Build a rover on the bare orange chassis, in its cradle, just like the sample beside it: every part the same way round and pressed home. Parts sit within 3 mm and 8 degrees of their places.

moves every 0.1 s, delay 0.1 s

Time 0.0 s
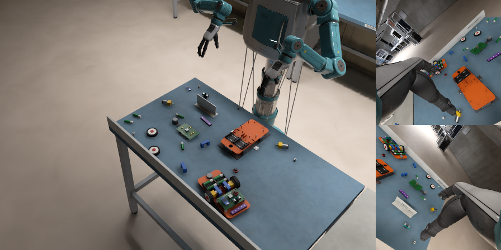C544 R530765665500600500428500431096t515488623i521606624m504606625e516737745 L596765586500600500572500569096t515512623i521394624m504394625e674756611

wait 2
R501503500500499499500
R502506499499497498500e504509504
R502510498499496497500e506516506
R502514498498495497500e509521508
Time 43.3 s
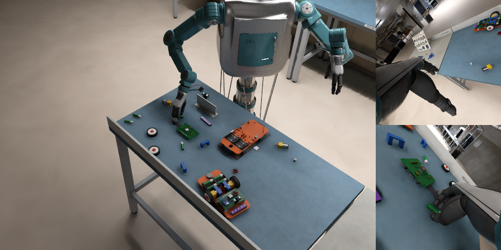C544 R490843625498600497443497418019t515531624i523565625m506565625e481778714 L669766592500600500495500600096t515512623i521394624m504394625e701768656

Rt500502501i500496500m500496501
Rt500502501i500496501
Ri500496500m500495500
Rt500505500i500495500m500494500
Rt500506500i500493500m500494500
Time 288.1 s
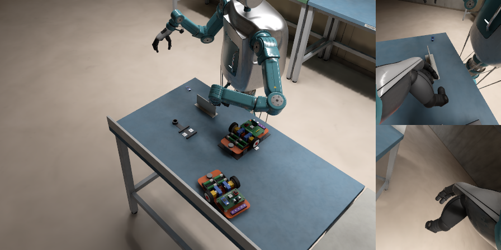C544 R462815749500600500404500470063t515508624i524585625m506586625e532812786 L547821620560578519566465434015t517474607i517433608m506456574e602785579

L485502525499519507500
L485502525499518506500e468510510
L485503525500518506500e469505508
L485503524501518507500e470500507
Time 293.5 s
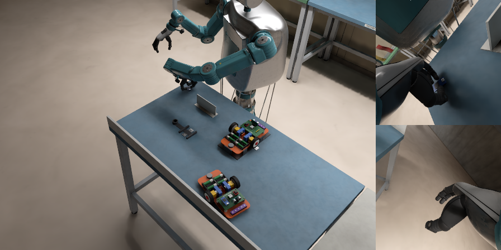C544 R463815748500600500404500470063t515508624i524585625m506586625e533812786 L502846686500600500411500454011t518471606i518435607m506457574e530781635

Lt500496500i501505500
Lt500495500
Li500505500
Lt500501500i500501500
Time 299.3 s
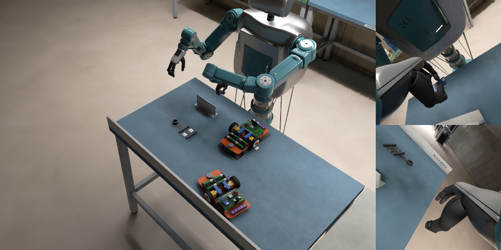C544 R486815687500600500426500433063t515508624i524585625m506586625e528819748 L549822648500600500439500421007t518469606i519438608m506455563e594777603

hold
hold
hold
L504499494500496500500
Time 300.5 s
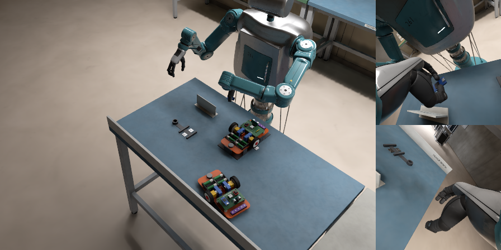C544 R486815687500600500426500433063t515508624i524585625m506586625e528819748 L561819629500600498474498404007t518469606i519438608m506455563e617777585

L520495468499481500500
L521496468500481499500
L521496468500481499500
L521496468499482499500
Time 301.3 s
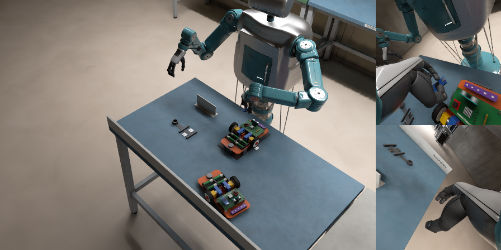C544 R486816687500600500426500433063t515508624i524585625m506586625e527819748 L578816602503600497530496405007t518469606i519438608m506455563e651773575

L521504468500481499500
L520509470499481500500
L517515473499482500500
L511522482499486499500
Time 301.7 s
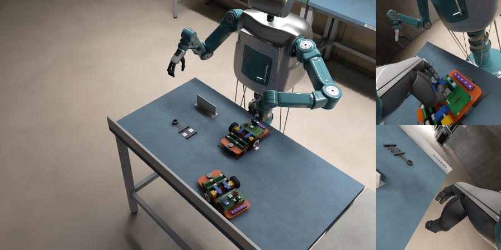C544 R486815687500600500426500433063t515508624i524585625m506586625e527819748 L587818588505600497556495417007t518469606i519438608m506455563e665771576

L506527491499490499500
L502523497500495500500
L501516499
L500508500
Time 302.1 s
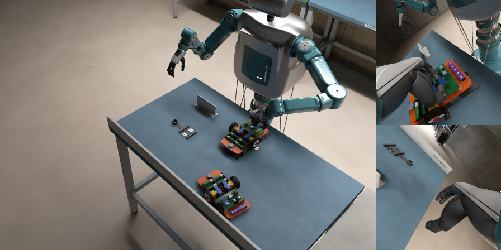C544 R486816687500600500426500433063t515508624i524585625m506586625e527819748 L591827583506600498568494427007t518469606i519438608m506455563e671773577

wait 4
L499500500
hold
hold
hold
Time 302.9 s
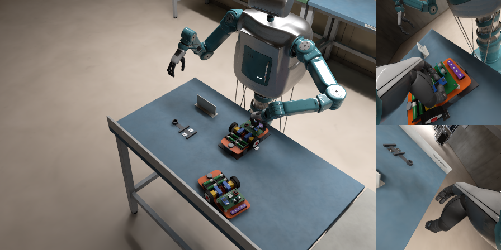C544 R486815687500600500426500433063t515508624i524585625m506586625e527819748 L590829583506600498568494427007t518469606i519438608m506455563e671773578

L500502500500500501500
L501504499500501503500
L501505499
L501505500
L500504501
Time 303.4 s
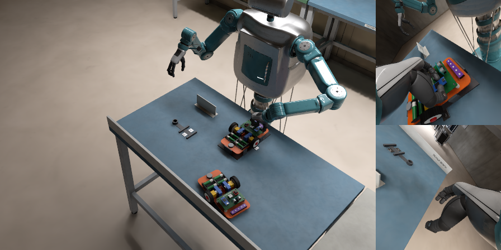C544 R486815687500600500426500433063t515508624i524585625m506586625e527819748 L590831583503600498567496426007t518469606i519438608m506455563e672774578

L500503501
L500503500
L500503500
hold
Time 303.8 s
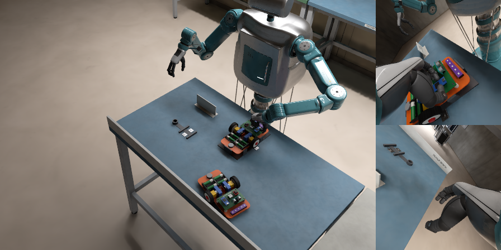C544 R486815687500600500426500433063t515508624i524585625m506586625e527819748 L590832583503600498567496426007t518469606i519438608m506455563e672774578

hold
L500503499501503501500
L500504499502506502500
L500504500503508503500
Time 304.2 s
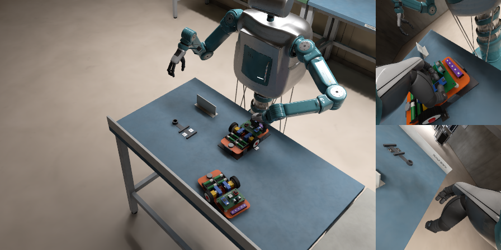C544 R486815688500600500426500433063t515508624i524585625m506586625e527819748 L590832583502600498566497425007t518469606i519438608m506455563e671774578

L500505500503508503500
L500505500503508502500
L500506500503508502500
L500506501503506502500
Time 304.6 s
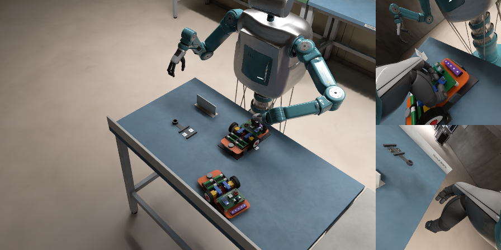C544 R486815688500600500426500433063t515508624i524585625m506586625e527819748 L590832583498600502557503418007t520469606i519438608m506455563e670776578

L500507501502504501500
L500507501
L500507501
L500507500t498495499i501507497
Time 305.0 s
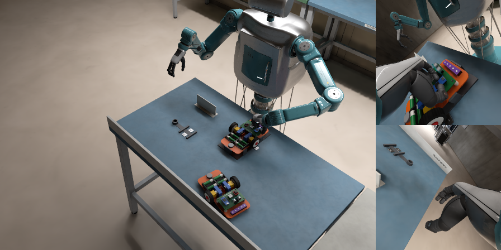C544 R486815688500600500426500433063t515508624i524585625m506586625e527819748 L590833583496600505553507415006t520468605i519438608m506455563e669777578

hold
Lt498494499i501508497m500500501
Li501509496
Lt498496499i501507497
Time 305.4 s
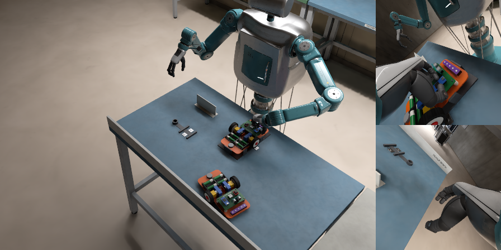C544 R486815688500600500426500433063t515508624i524585625m506586625e527819748 L590833583496600505553507415006t520468605i518438608m506455563e669777578

Lt498498500i501505498m500500502
Lm500501503
L500503500m500501504e499497499
L500500500t498499500i500504499
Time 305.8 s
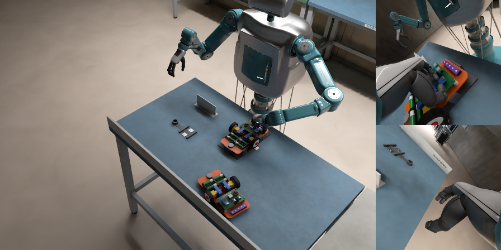C544 R486815688500600500426500433063t515508624i524585625m506586625e527819748 L590833583496600505552507415006t520468605i518438607m506456565e669777578

L500499500t499500500i500501500m500499499
Lt500501500i500499500m500499497
Lt500502500i500498500
Lt500503500i500497499
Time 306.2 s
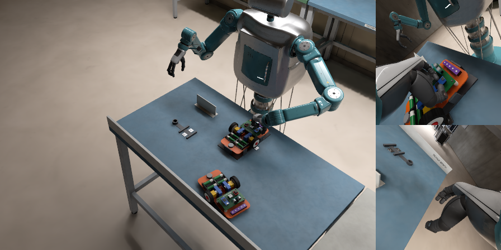C544 R486815687500600500426500433063t515508624i524585625m506586625e527819748 L590833583496600505552507415007t519469606i518438608m506456566e669776578

Lt500504500i500496500m500500501
Lt499504500i500496500m500501505
Lt498503500i499497500m500501507
Li499498500m500501507
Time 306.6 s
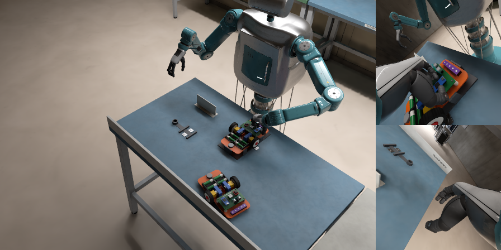C544 R486815687500600500426500433063t515508624i524585625m506586625e527819748 L590833583496600505552507415013t519473606i518434607m506456566e668776578

L500498501499495499500
L500496502497489498500m500500503
L501495502496487497500
L502496501497488498500
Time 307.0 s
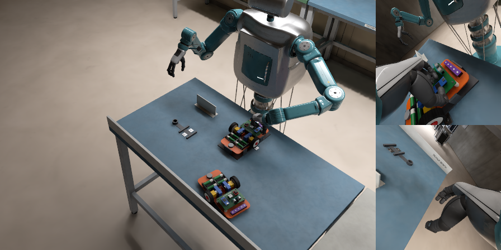C544 R486815687500600500426500433063t515508624i524585625m506586625e527819748 L590832583497600503559504419015t517474606i517432607m506457573e670775578

L501498501499492499500
hold
hold
Lt500498500i500502500
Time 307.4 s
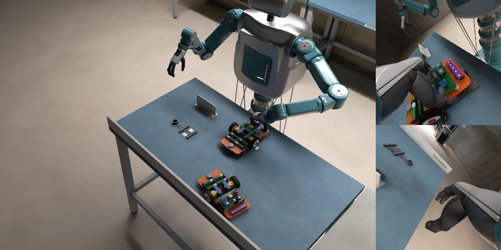C544 R486815687500600500426500433063t515508624i524585625m506586625e527819748 L591831584499600500568501427015t517474606i517432607m506457574e673773578

Lt500495500i500505500
hold
Li500505500
Li500505500
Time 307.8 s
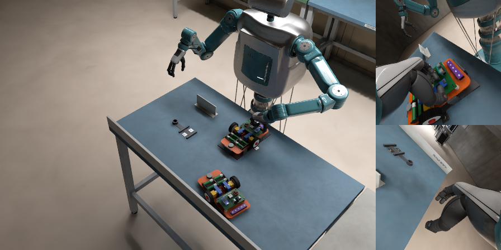C544 R486815687500600500426500433063t515508624i524585625m506586625e527819748 L591831584499600500568501427009t518470606i518436608m506457574e673773578

Lt500499500i501505500
Lt500498500i501505500
Lt500497500i501505500
Lt500496500i500505500
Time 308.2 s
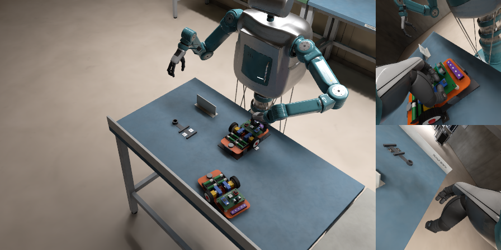C544 R486815687500600500426500433063t515508624i524585625m506586625e527819748 L591831584499600500568501427004t517468606i519442608m506457574e673773578

Lt500496500i500505500
Li500505500
Lt500497500
Lt500497501
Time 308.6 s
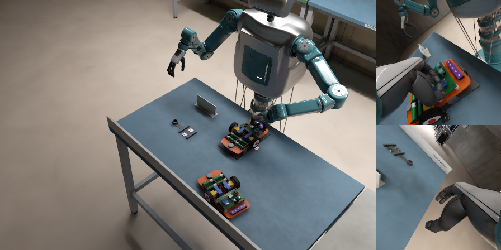C544 R486815687500600500426500433063t515508624i524585625m506586625e527819748 L591831584499600500568501427000t518464606i519448608m506457574e673773578

Lt500497500
Lt500496500
L500502500t500495500
L500505500t500498500
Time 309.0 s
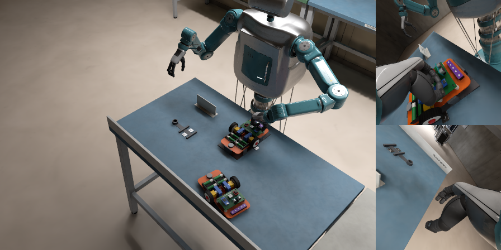C544 R486815687500600500426500433063t515508624i524585625m506586625e527819748 L591831584499600500568501427000t518461607i519448608m506457574e673773578

L500507500t501498498i501503498m500500499
L500508500t501497498i501505497m500500497
L501511500t501492495i502510494
L501512500500500499500t502486492i503513491m500500497
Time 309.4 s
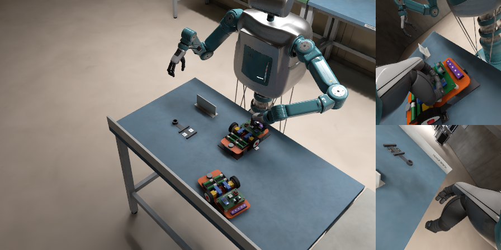C544 R486815688500600500426500433063t515508624i524585625m506586625e528819748 L590832584499600500568501427000t518460605i519449607m506457572e673774578

L501511499m500500497
L501510499m500500497
R499500499 Lt502487493i502512493m500500497
Lm500500497
L501508499m500500497
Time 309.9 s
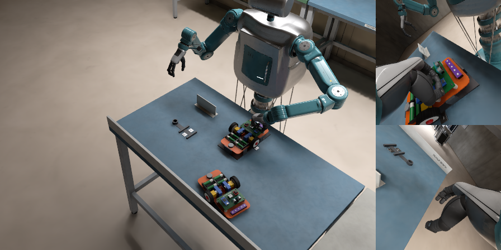C544 R486815688500600500426500433063t515508624i524585625m506586625e528819748 L591833584498600500568501427000t517460605i520450606m507457568e673774579

L501502500i502512493m500500497
L501495500m500500497
L501488500m500499498
L501482499500498500500
